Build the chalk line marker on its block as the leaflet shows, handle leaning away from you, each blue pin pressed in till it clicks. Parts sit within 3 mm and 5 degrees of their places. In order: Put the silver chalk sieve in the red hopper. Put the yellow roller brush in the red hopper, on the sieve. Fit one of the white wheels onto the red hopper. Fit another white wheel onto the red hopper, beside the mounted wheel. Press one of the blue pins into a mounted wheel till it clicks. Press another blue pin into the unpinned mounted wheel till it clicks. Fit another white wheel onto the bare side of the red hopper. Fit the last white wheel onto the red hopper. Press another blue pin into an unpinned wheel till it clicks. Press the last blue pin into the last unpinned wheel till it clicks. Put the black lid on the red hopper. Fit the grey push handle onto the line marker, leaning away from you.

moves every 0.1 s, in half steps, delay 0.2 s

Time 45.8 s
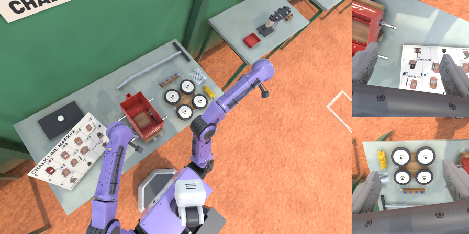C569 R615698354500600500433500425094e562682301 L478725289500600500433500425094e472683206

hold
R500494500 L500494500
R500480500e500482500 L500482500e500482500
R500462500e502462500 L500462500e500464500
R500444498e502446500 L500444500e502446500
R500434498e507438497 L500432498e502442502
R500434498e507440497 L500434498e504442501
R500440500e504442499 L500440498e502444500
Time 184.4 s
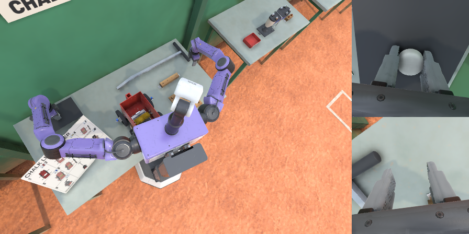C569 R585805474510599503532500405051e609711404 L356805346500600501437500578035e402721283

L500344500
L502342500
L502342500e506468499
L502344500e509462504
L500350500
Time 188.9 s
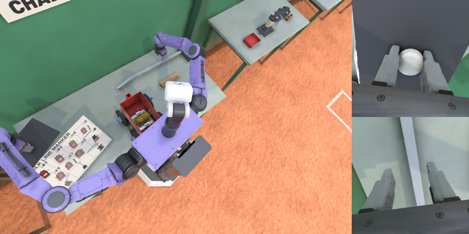C569 R521805479509599507563500422051e567711421 L362747287500600500409500541035e422706229

L636494574500462498500e499508496
L636494574502462498500
L636496574500462498500
L638496574500462500500
L638500574500462500500
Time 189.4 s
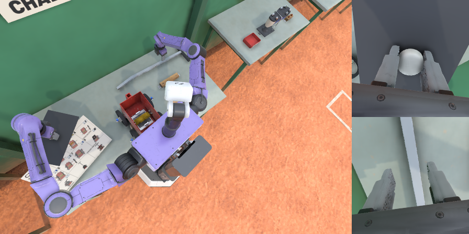C569 R521805479509599507563500422051e567711421 L388746301500600500401500516035e422709226

L638502576500462500500e505440540
L636506574502460498500e505438550
L636508574502460498500
L636514574502460498500
L636520574500462498500
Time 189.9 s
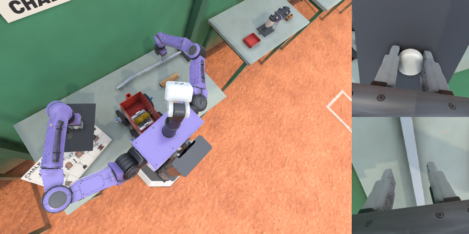C569 R521805479509599507563500422051e567711421 L415747316499600500401499489035e423698233

L634528575500462498500e519428592
L632534573500462498500e523434601
L629544571502462498500e529442609
L627554568502462498500e534446616
L618564563502464500500e539456619
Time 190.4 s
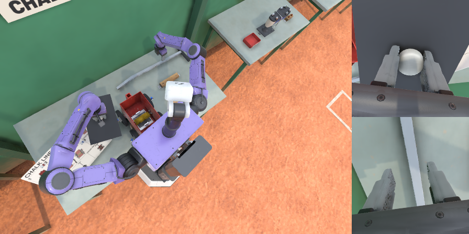C569 R521805479509599507563500422051e567711421 L441751330500600499407499463035e427683249

L606568557502466500500e538466617
L584560545502472500500
L557546532502480498500
L532528518502488498500
hold
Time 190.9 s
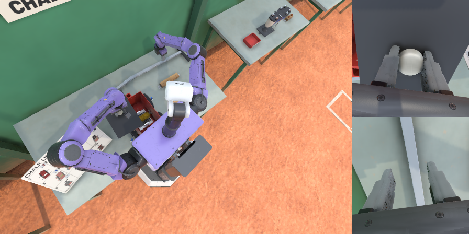C569 R521805479509599507563500422051e567711421 L463763343499600500419499442035e434674272

hold
L502500500
hold
hold
hold
hold
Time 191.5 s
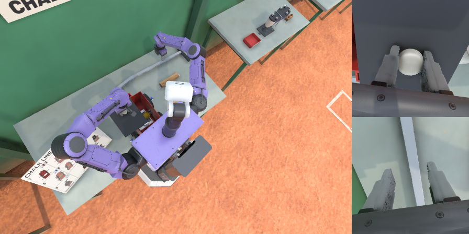C569 R521805479509599507563500422051e567711421 L467767345500600500422500437035e436674277

L500498498
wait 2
L516498501
L536500506
L571502511
L599502518e550484560
L616504521e560484568
L616508521500500500500e562488568
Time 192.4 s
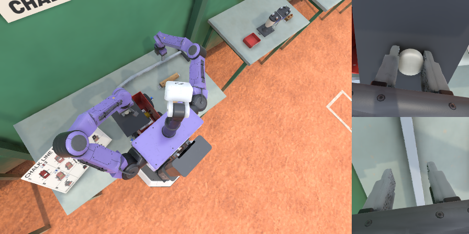C569 R521805479509599507563500422051e567711421 L471767345500600500422500437035e438672279

L590514516e550494558
L559522509e535500544
L529528505e518506531
L510532500
L502528500
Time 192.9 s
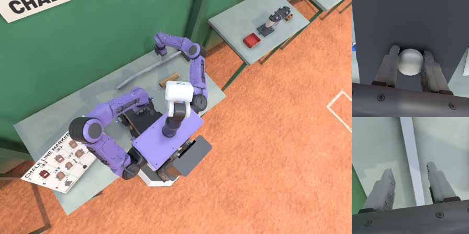C569 R521805479508599507563500422051e567711421 L491769349499600500422499437035e449670291

L500522500
hold
hold
hold
R502514502 L500512500498500500520
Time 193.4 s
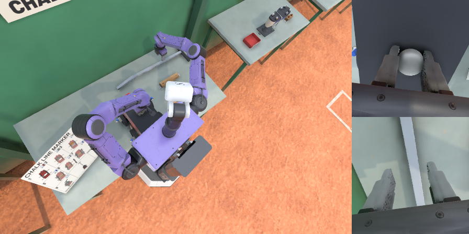C569 R521805479509599507563500422051e567711421 L492774349500600500422500437035e451671294

R506530499
R508556499
R510576498 L500500502
R506588499500502500500 L500490500
R504586499 L500478502
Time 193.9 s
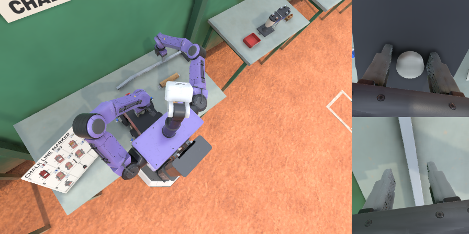C569 R522809479509599507563500422051e567713422 L492775349500600499422499437054e451671295

R500568500 L498454500502502500500
R500546498 L494436501502506502539
R500524498 L486430503505516503500e480492459
R500510498500500500460 L477436506507526505500
R500502500500500500460 L467452510511538506500
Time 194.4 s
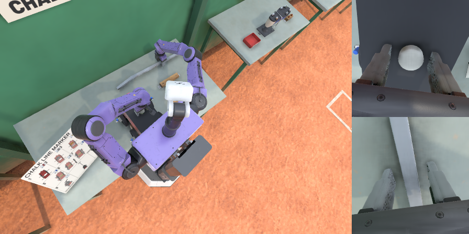C569 R523824479509599506562499422051e564722423 L492770349500600500421500438072e450670292

R500500500500500500460 L457464512514544508500
R500500500500500500490 L454474515514548508500
R500504502500500500490 L452480517514550508500
R500504502502500500490 L450484517515550505500e443530468
R500504502502500500490 L450488517515550503500e438536465
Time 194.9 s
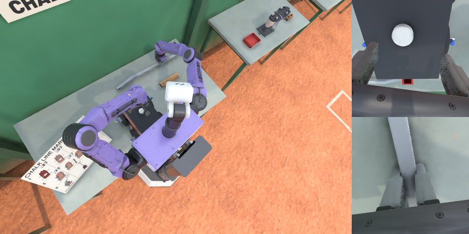C569 R523825478509599506562499422020e563722423 L486759351497600508409500459094e444670284

R500496502 L448490518517550503500e436544463
R500486502 L448494518517550503500
R500462502 L450496517516550501500
R500434502504498497500 L452496515516550501500
R500402500505498493500 L451498511518550499500
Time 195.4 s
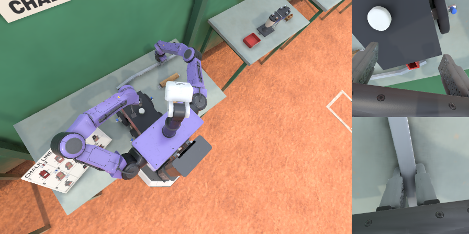C569 R523825478508599506562499422020e564722423 L476757355499598520400501492094e432677277

R500378500510496488500 L451498511518550497500
R500360500515496483500 L451500511518550497500e448570461
R502350500518494478500 L454502513515550495500e453570464
R502342500520492476500 L454504513515550495500e457572467
R504340499520490476500 L454504513515548493500
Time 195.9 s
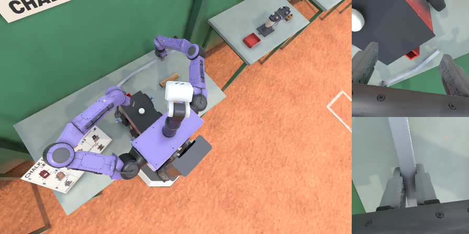C569 R523807479514598511564500423020e567711421 L467756358509595530404501527094e421689269

R506338497522490476500e490406455 L453504511515548491500
R505338495522488476500e490408449 L453504511515550491500
R505336493522488476500e489410443 L455504510514550489500
R504336491522486478500e493416440 L455504510514550489500
R504336489522486478500 L455504509514550487500
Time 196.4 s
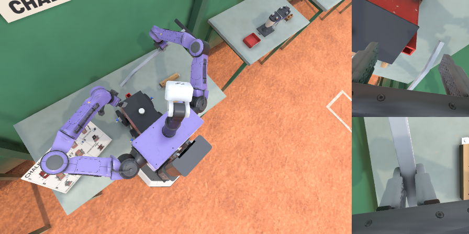C569 R524777479528592527569500427020e566692414 L457757361525591533418501558094e414703264

R501338486525486479500 L455502509512550488500
R501338482525484479500 L456502506512548488500
R496338480525482481500 L460500505510546488500
R494338477523478481500 L468500504508538490500
R489338472525476483500 L476498502505528493500
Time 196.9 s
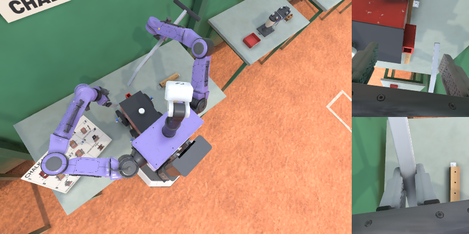C569 R524746477538581544576500435020e566676401 L448758363543585529443501582094e411712264

R484340466525474483500 L486498503503516495500
R478342459528472485500 L494500499
R469348453526470485500
R461356446526468487500e545486471
R452362438526464489500e563510511
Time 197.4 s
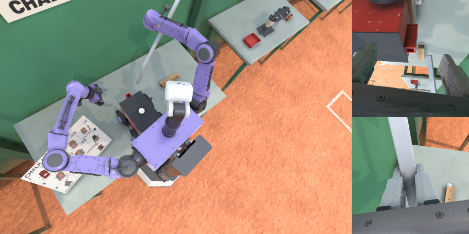C569 R522715472537568563586500450020e568666387 L443758364553582523459500591094e410715267

R444370431527462491500e568524536
R437380426526458495500e553524533
R428392418526456497500e532516520
R416404408524454499500e517510515
R408416399524454499500e503512518
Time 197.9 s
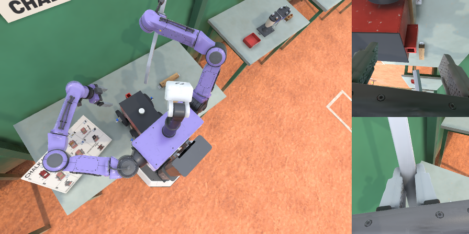C569 R512688460524552582596499473020e578665386 L443758363553582523460500591094e410715267

R401430396522452500500e493516528
R399444395520452500500e480520536
R395454394519450503500e469522542
R392464390517450505500e460520538
R389472387517450505500e456514527
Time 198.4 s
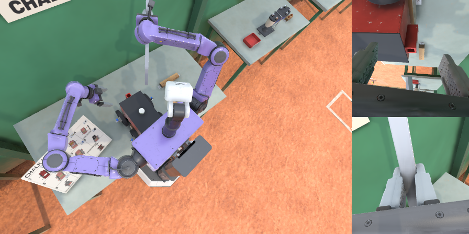C569 R494672441496537593600500505020e579668390 L443758363553582523459500591094e410715267

R386482383518450507500
R382492382516450507500
R382498384514450508500
R390504392511452506500
R403508404511458506500
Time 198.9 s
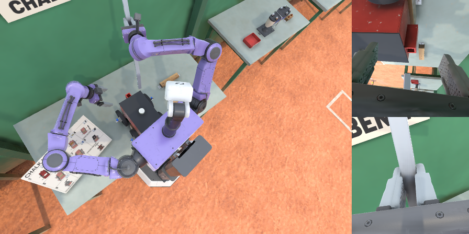C569 R472667419464525590593500537020e570670394 L443758363553582523459500591094e410715267

R425508427507468505500
R447506447505476503500
R470502471502486502500
hold
hold
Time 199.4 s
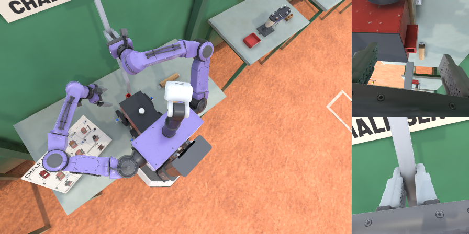C569 R454668401441518579580500560020e561671395 L443758363553582523459500591094e410715267

hold
hold
R501504496
R503510493
R502520491
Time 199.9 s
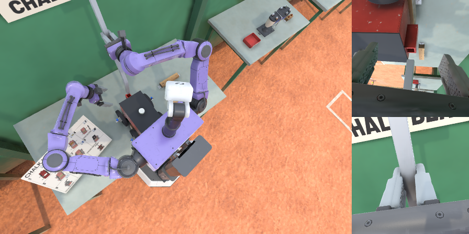C569 R452668399438517577578500563020e560672395 L443758363553582523459500591094e410715267

R502528491
R502534491
R501538496
R502546498
R502556500
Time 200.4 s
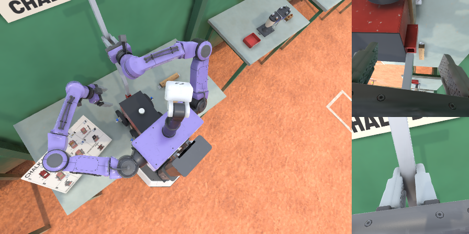C569 R452673398438517577578500563020e560672395 L443758363553582523459500591094e410715267

R502572498
R500584498
R500586498
R500576498
R500554498
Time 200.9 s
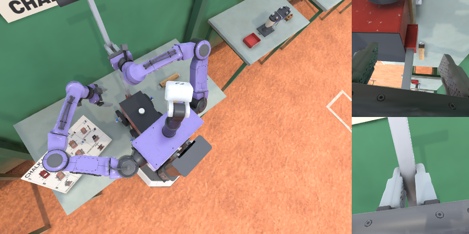C569 R452686398438517577578500562020e559674398 L443758363553582523459500591094e410715267

R502534498
R502516498
hold
R502504500
hold
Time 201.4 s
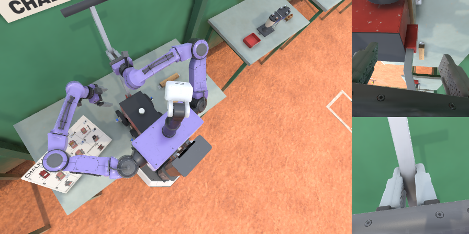C569 R452695398438517577578500563020e557675399 L443758363553582523459500591094e410715267

hold
R500504500500500500540 L495494497
L490486492
R500502500 L476470482
R502500498 L467456474
R508498490 L457444465e502490469
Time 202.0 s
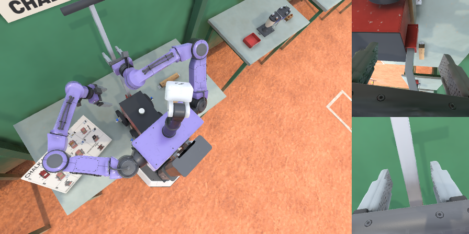C569 R452696398438517577578500563060e557676399 L443757363553582523459500591094e410715266

R518494476 L452436460e502490469
R536490455 L451436458
R555486433 L454440462
R566482418 L464452470
R569480414 L476466478
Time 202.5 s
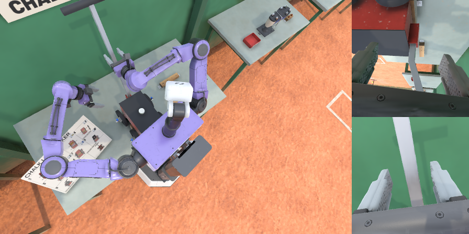C569 R455695394438517577578500563060e558674398 L434746356553582523459500591094e411713261

R558484428 L488480488
R543488449
R525494471
hold
R504500497
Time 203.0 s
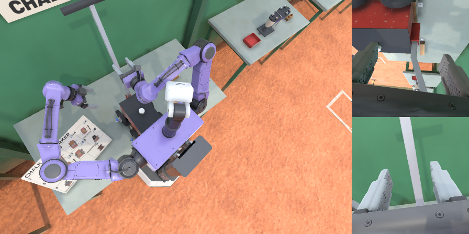C569 R467692380438516577578500563060e563669392 L430740352552582523459500591094e412711258

L500500500
hold
hold
hold
hold
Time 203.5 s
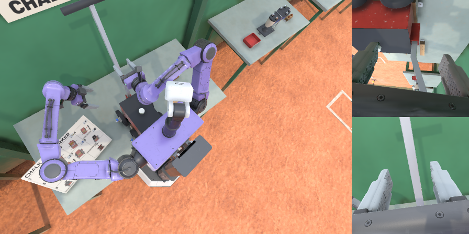C569 R468692379438517577578500563060e564668391 L430740352553582523459500591094e412711258

hold
hold
hold
hold
hold
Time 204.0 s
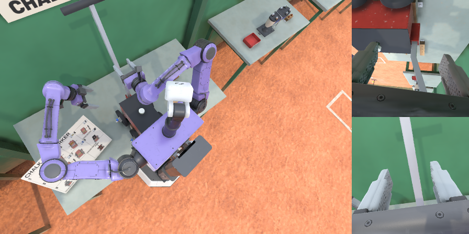C569 R468692379438517577578500563060e564668391 L430740352553582523459500591094e412711258

done
